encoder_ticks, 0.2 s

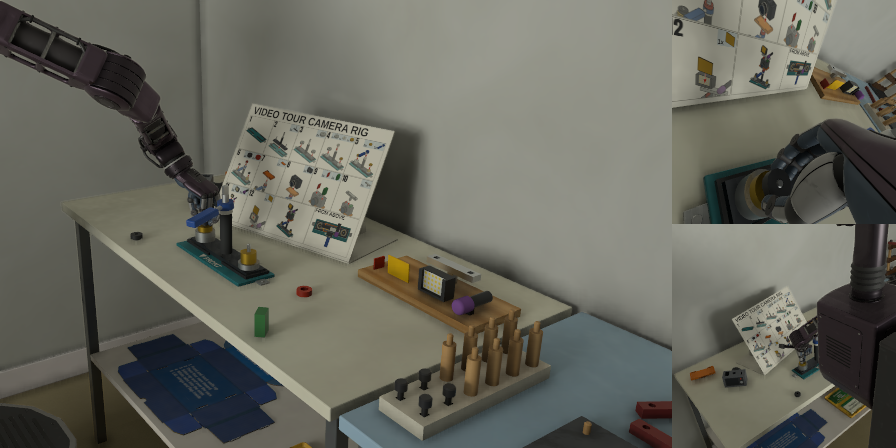R joints 63 31 -107 75 -145 70 -58, 534 -217 67, -1 1 -100, 62 -79 -1, 20, tips 12 23 104, 20 56 105, 5 56 105, -8 34 52, -17 33 47. Torso joints 764. Base. Camera -222 -1622 636, 59 73 -34, 79 -62 3
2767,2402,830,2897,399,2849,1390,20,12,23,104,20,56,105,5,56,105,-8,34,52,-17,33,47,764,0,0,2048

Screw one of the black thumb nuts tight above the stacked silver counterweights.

2812,2298,752,2752,606,2920,1563,6,14,38,100,19,49,103,5,49,103,-8,34,51,-17,33,45,765,0,0,2048
